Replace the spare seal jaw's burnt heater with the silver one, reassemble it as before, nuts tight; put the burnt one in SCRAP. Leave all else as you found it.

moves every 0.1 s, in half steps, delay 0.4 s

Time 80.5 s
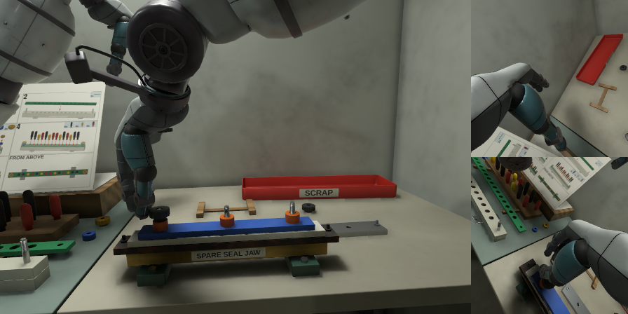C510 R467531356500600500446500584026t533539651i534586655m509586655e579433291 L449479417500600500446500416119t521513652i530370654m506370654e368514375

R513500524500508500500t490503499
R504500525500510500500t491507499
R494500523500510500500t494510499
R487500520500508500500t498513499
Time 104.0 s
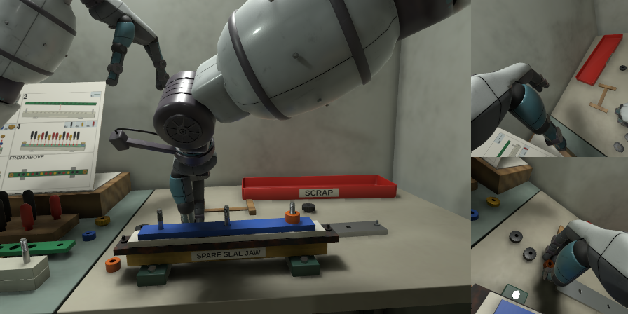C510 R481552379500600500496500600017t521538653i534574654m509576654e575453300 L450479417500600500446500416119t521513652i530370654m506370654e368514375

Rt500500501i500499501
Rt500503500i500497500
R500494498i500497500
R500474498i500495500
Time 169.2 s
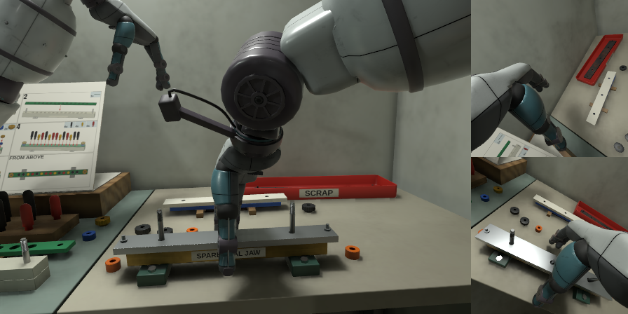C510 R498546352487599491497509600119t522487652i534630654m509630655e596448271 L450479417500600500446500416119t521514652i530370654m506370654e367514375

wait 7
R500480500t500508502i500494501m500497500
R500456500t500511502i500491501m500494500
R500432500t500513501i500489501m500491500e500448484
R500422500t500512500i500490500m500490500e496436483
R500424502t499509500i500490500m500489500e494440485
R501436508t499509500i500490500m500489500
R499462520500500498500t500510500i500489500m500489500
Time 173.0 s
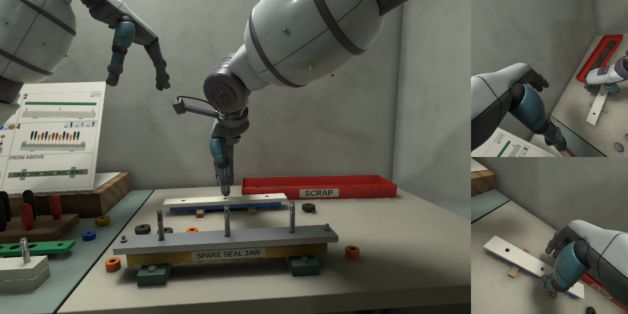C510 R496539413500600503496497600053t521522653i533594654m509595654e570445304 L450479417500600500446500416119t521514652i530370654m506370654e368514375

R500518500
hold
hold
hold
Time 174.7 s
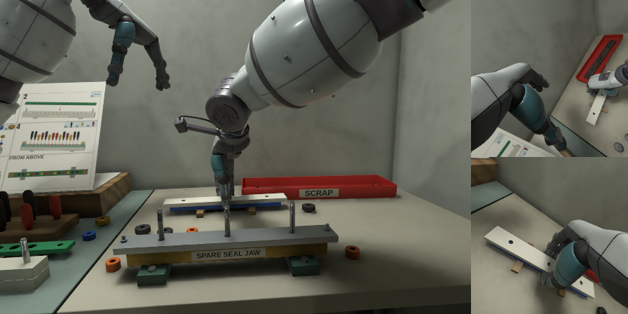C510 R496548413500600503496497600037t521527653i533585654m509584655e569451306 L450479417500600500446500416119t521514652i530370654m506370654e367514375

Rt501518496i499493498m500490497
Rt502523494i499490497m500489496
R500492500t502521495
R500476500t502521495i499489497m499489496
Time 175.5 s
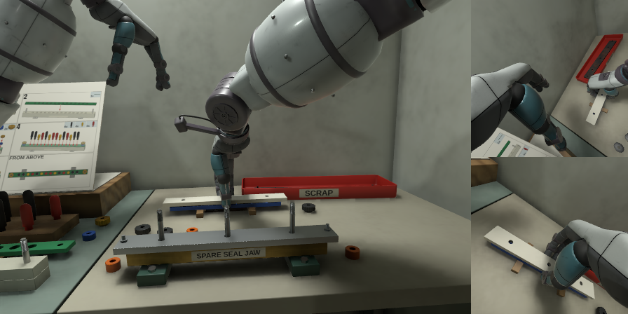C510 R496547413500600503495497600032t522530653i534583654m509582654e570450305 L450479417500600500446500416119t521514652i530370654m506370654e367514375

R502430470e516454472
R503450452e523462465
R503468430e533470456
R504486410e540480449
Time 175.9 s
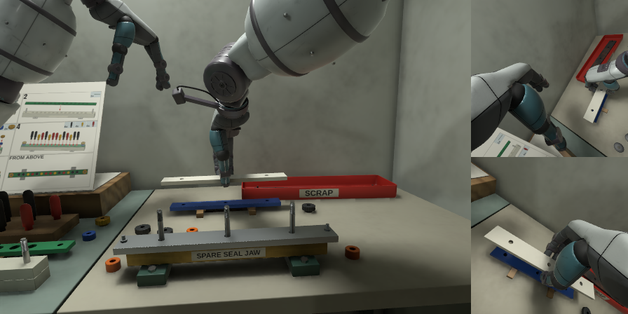C510 R496532412500600503495497600032t522529653i534582654m509582654e570442303 L450479417500600500446500416119t521514652i530370654m506370654e367514375

R505492398e543482444
R504500391e543488442
R504500391e543492440
R504502391e541494440
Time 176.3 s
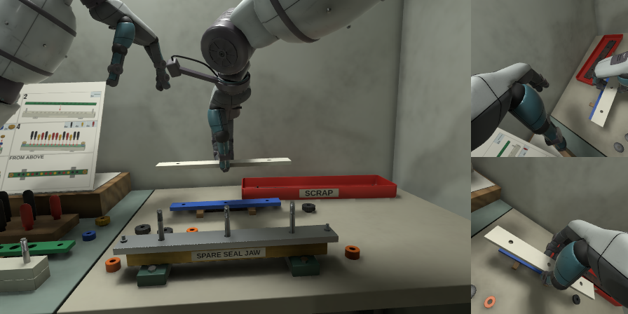C510 R497523400500600503495497600032t522529653i534582654m509582654e575434296 L450479417500600500446500416119t521514652i530370654m506370654e368514375

R503500397e537494443
R502500409e529498452
R502502432e522498463
R500508458e513500478
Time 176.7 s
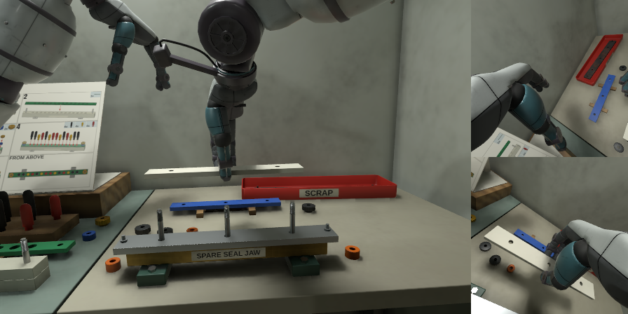C510 R498523378500600504495496600032t522529653i534582654m509582654e585432284 L450479417500600500446500416119t521514652i530370654m506370654e368514375

R501510480e505506493
R501506494e502502498
Re500498500
hold
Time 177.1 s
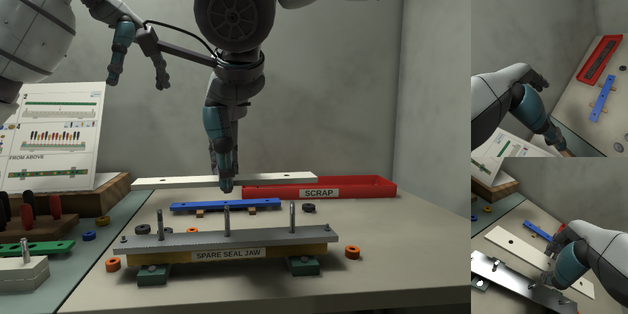C510 R498523362500600504495496600032t522529653i534582654m509582654e591431273 L450479417500600500446500416119t521514652i530370654m506370654e367514375

hold
R500502488
R500506476
R501508470
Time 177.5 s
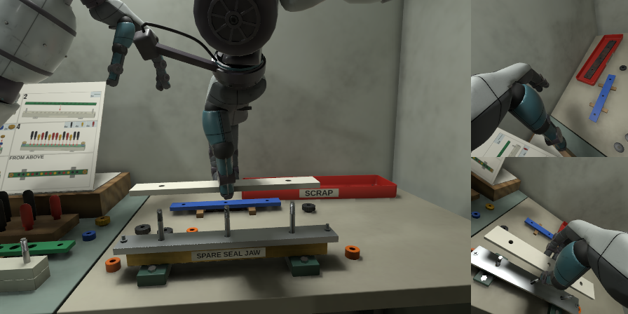C510 R498524359500600503495497600032t522529653i534582654m509582654e592432272 L450480417500600500446500416119t521514652i530370654m506370654e367514375

R500508472498500500500e506498489
R501512480
R500514490
hold
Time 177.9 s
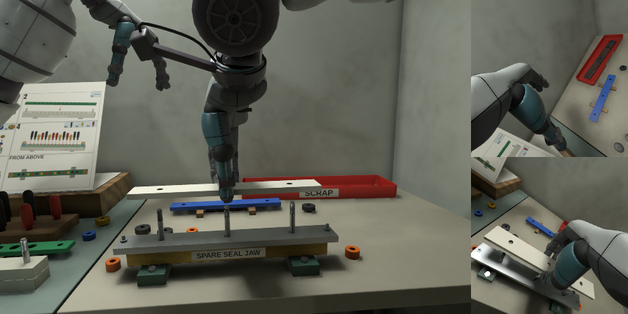C510 R498525356500600503496497600032t522529653i534582654m509582654e593433271 L450479417500600500446500416119t521514652i530370654m506370654e367514375

hold
hold
hold
R500504500
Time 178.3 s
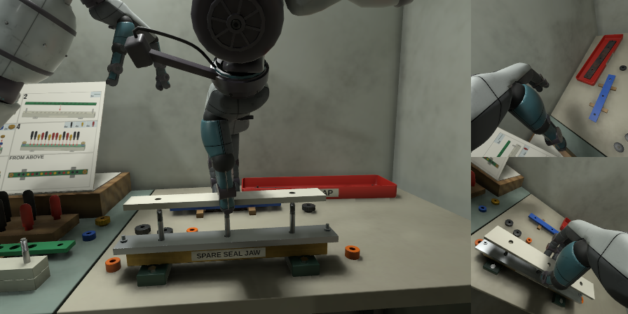C510 R499528352500600502495498600032t522529653i534582654m509582654e594434270 L450479417500600500446500416119t521514652i530370654m506370654e368514376

R500510500
R500512500
R500510500
R500508500
R500508500
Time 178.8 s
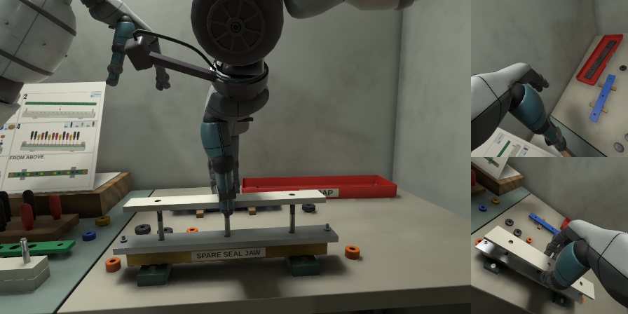C510 R499528352500600502495498600032t522529653i534582654m509582654e594434270 L450479417500600500446500416119t521514652i530370654m506370654e368514375

R500506500
hold
hold
hold
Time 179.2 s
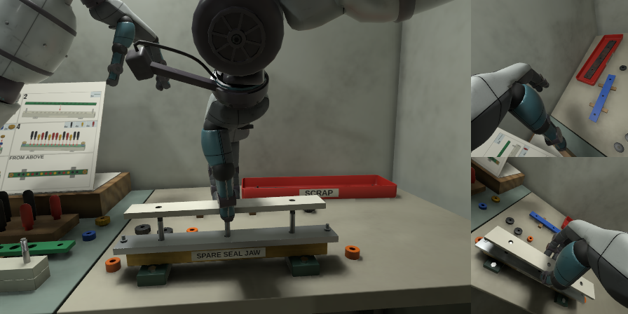C510 R499530352500600502495498600032t522529653i534582654m509582654e594436271 L450479417500600500446500416119t521514652i530370654m506370654e368514375

R500502500
R502506500
R502510500
R500510500
R500510500
R500510500e499504504
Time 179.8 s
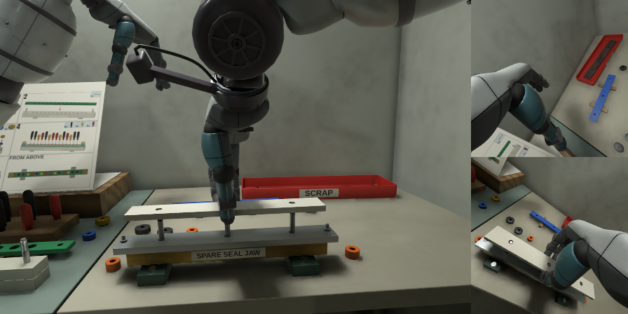C510 R499531352500600502495498600032t522529653i534582654m509582654e594437271 L450479417500600500446500416119t521514652i530370654m506370654e368514375

Re500500502
hold
Rt501521495
hold
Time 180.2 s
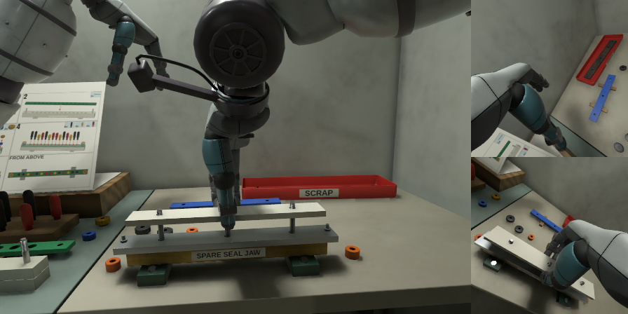C510 R499534352500600502495498600032t522529653i534582654m509582654e595439271 L450479417500600500446500416119t521514652i530370654m506370654e368514375

R500500500
R500508500
R500518500
R500522500
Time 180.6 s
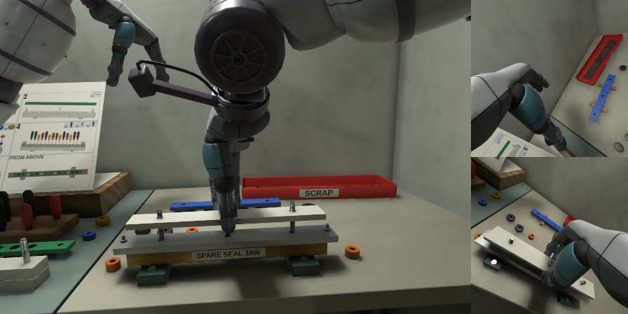C510 R499534352500600502495498600032t522529653i534582654m509582654e594439272 L450479417500600500446500416119t521514652i530370654m506370654e367514375

R500522500
R500518500e499512504
R500514500e499506504 Le504502501
Re500502502
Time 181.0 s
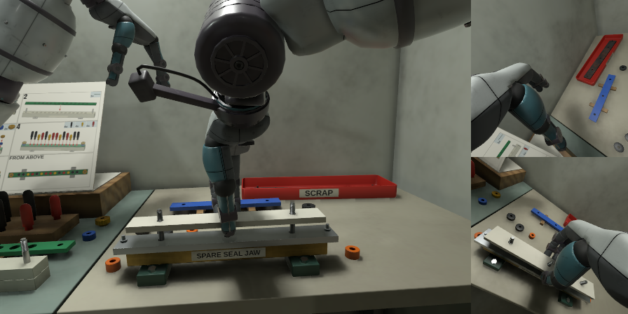C510 R499536352500600502495498600032t521529653i534582654m509582654e595441272 L450479417500600500446500416119t521514652i530370654m506370654e367514375

hold
hold
hold
Rt501516496i499492498m500492497
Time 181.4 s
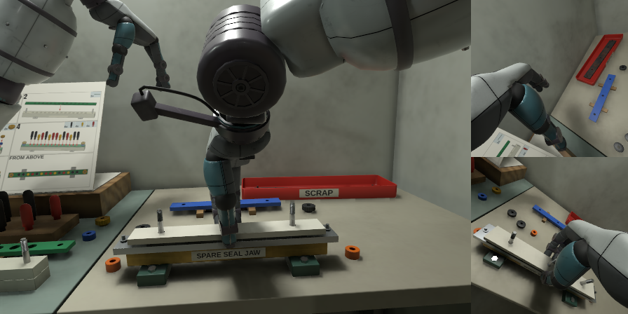C510 R499540353500600502495498600032t521529653i534582654m509582654e595444273 L450480417500600500446500416119t521513652i530370654m506370654e368515376

Rt500506499i500497499m500497499
Rt500499500i500501500m500501500
hold
Ri500501500m500501500
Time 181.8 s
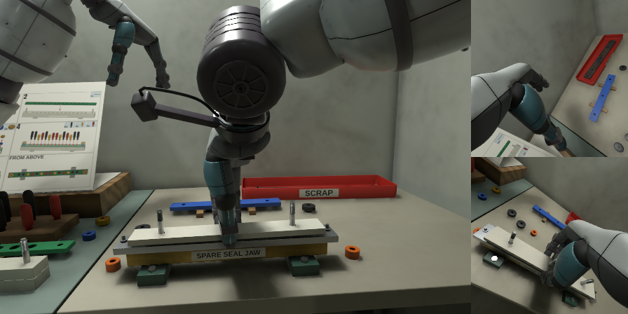C510 R499540353500600502495498600032t521529653i534582654m509582654e595444273 L450479417500600500446500416119t521514652i530370654m506370654e368514375

Rt500499500i500501500m500501500
Rt500498500i500503500m500503500
Rt500495500i500507500m500507500
Rt500496500
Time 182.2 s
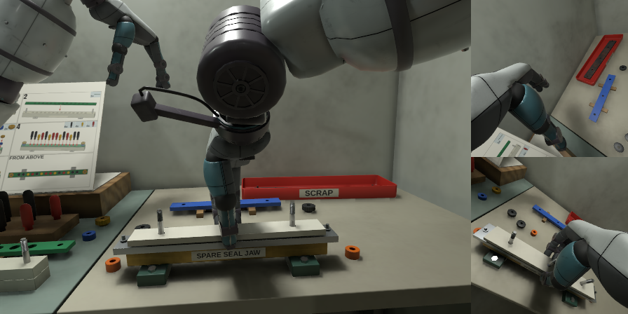C510 R499540352500600502496498600036t521527653i534584654m509584654e595444273 L450479417500600500446500416119t521514652i530370654m506370654e368514375

Rt500499500
hold
Rm500501500
R500496500
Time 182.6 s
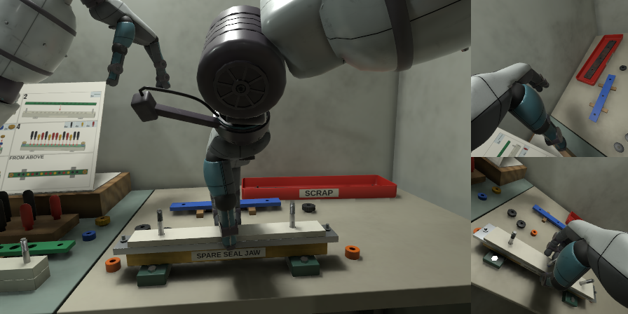C510 R499540352500600502495498600042t521525653i534587654m509587654e595444273 L450479417500600500446500416119t521514652i530370654m506370654e368514375

R500478500
R500456500e498464490
R500436500e496448485
R500430502e496448483
R500440514e493452491
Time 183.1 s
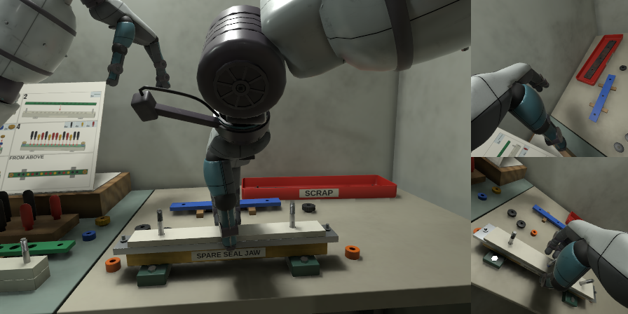C510 R499540353500600502495498600047t521524653i534591654m509592654e595443273 L450479417500600500446500416119t521514652i530370654m506370654e368514375

R498470524
R498486554
R498496579
R497502599e470502554
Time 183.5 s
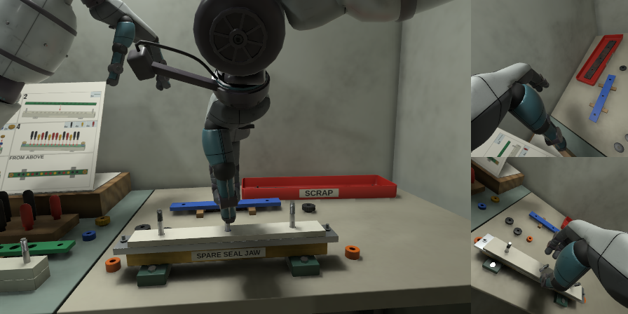C510 R499528353500600502495498600047t521524653i534591654m509592654e594434270 L450479417500600500446500416119t521514652i530370654m506370654e368514375

R496502609502502500500e462502561
R495500613e458502562
R495500611e459508560
R497500613e457512560
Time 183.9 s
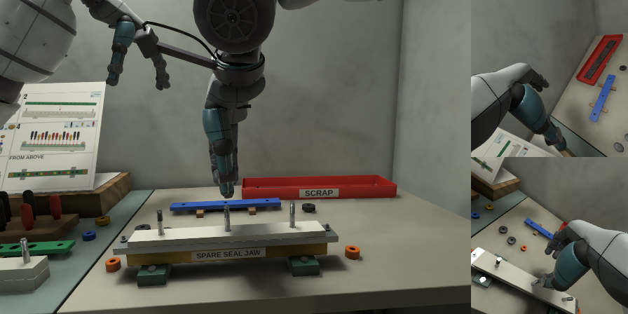C510 R498524363500600502495498600047t521524653i534591654m509592654e591431275 L450479417500600500446500416119t521514652i530370654m506370654e368514375

R497504611e455516560
R495518600504502501500e457524556
R495530586e460532553
R499552562e471544542
